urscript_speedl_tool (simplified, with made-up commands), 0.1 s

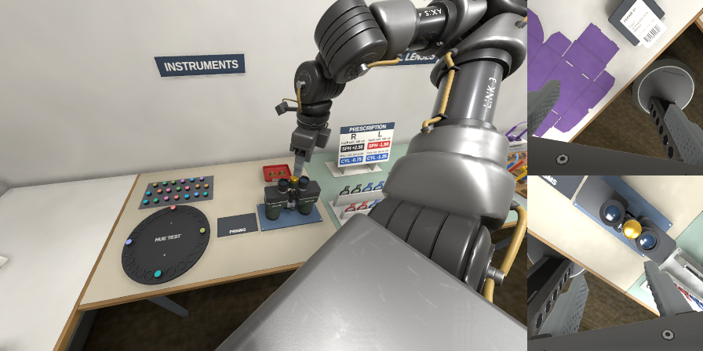R 106 312 364, 0 100 0, 49 0 87, 60. L -613 195 -164, 0 100 0, 78 0 63, 110. Base. Head -39 44. Camera 1463, 0 70 72, 100 0 0

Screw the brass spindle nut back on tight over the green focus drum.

halt
